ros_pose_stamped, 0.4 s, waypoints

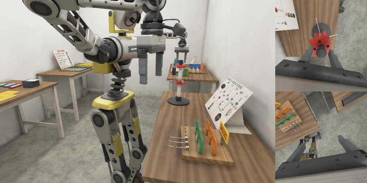R 348 -319 1165, 0 0 -100, 0 -100 0, 110. L 221 623 1091, 0 0 -100, -100 -1 0, 51. Base. Camera 541 -782 1277, -44 84 -31, 89 46 -1
right_pose: {position: {x: 0.3481, y: -0.3191, z: 1.1655}, orientation: {x: 1.000, y: 0.000, z: 0.000, w: 0.000}}
right_gripper: {position: 0.1100}
left_pose: {position: {x: 0.2212, y: 0.6226, z: 1.0907}, orientation: {x: -0.712, y: 0.703, z: -0.001, w: 0.000}}
left_gripper: {position: 0.0514}
base: {forward: 0.0000, left: 0.0000, turn_left: 0.000}

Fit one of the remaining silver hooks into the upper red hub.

right_pose: {position: {x: 0.3480, y: -0.3192, z: 1.1655}, orientation: {x: 1.000, y: 0.000, z: 0.000, w: 0.000}}
left_pose: {position: {x: 0.2220, y: 0.6192, z: 1.1293}, orientation: {x: -0.714, y: 0.700, z: -0.001, w: 0.001}}
base: {forward: -0.0001, left: 0.0000, turn_left: 0.000}
